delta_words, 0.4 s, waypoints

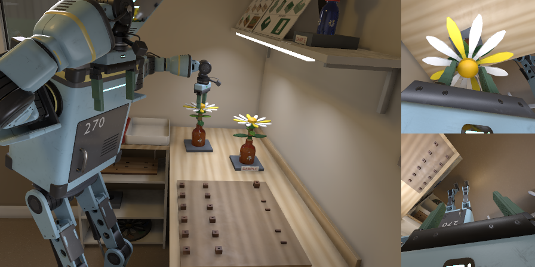R -191 213 731, 0 100 0, -38 0 -92, 110. L 38 477 1658, -1 100 0, -44 0 -90, 52. Base. Camera 733, 3 36 93, 100 -7 0

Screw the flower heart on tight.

R right 0 L right 0 tipaway 1 ccw 55 B500500500
